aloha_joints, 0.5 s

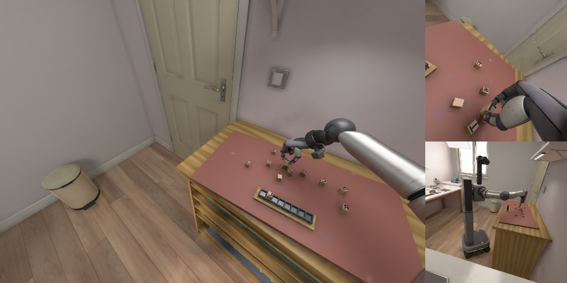R joints 115 68 68 84 -65 -63 -25, 537 -296 941, -9 0 -100, 80 60 -7, 8, tips 13 24 104, 13 53 105, 5 37 55, -9 36 49. Torso joints 691. Base. Head 0 40. Camera 135 -3 1374, 76 0 -64, 0 -100 0
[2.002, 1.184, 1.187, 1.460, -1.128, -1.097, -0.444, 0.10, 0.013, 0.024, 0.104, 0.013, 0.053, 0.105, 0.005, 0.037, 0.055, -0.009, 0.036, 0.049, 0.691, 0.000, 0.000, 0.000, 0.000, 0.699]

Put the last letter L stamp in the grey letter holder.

[1.906, 1.012, 1.288, 1.426, -0.872, -1.570, -1.266, 0.00, 0.014, 0.029, 0.103, 0.013, 0.049, 0.104, 0.005, 0.037, 0.057, -0.009, 0.035, 0.051, 0.691, 0.000, 0.000, 0.000, 0.001, 0.700]
